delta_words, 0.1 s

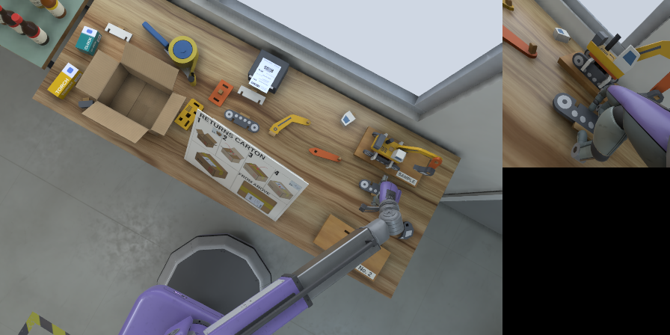R 480 1401 55, -1 100 -2, 38 2 92, 19, tips 16 21 106, 17 76 105, 7 33 73, -8 29 66, -17 31 59. Base. Camera 1416, 1 99 10, 100 -1 0

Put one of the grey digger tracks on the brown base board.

R left 2 up 20 near 5 tipaway 1 tipright 1 close 15t500503499i501497499m500500500r499500498l501500501 B500500500
